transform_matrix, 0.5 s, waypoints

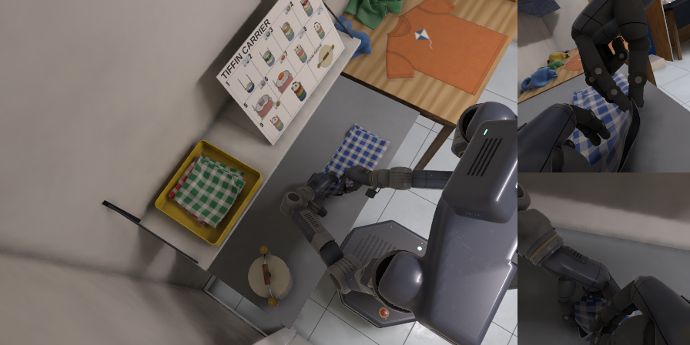R 331 -60 93, 16 41 -90, 96 -26 5, 0, tips 16 39 125, 24 50 125, 6 50 125, -10 43 56, -22 42 51. L 385 -52 27, -27 -27 -92, -4 96 -27, 55, tips 15 -12 125, 24 -82 125, 7 -82 125, -10 -40 66, -21 -39 60. Base. Camera 206 372 1484, 29 -21 -93, -82 -56 -13
right matrix: 0.209 0.965 0.159 0.331 0.875 -0.257 0.410 -0.060 0.437 0.053 -0.898 0.093; gripper: 0.000; thumb: 0.016 0.039 0.125; index: 0.024 0.050 0.125; middle: 0.006 0.050 0.125; ring: -0.010 0.043 0.056; little: -0.022 0.042 0.051
left matrix: -0.963 -0.036 -0.267 0.385 0.040 0.961 -0.273 -0.052 0.266 -0.273 -0.924 0.027; gripper: 0.055; thumb: 0.015 -0.012 0.125; index: 0.024 -0.082 0.125; middle: 0.007 -0.082 0.125; ring: -0.010 -0.040 0.066; little: -0.021 -0.039 0.060
base: 0.000 0.000 0.000

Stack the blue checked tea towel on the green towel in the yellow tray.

right matrix: 0.209 0.965 0.159 0.331 0.875 -0.257 0.411 -0.060 0.437 0.053 -0.898 0.093; thumb: 0.018 0.063 0.116; index: 0.021 0.041 0.122; middle: 0.005 0.040 0.121; ring: -0.010 0.044 0.056; little: -0.021 0.042 0.051
left matrix: -0.963 -0.036 -0.266 0.386 0.040 0.961 -0.273 -0.063 0.266 -0.274 -0.924 0.028; thumb: 0.015 -0.011 0.125; index: 0.024 -0.081 0.125; middle: 0.006 -0.082 0.125; ring: -0.010 -0.040 0.067
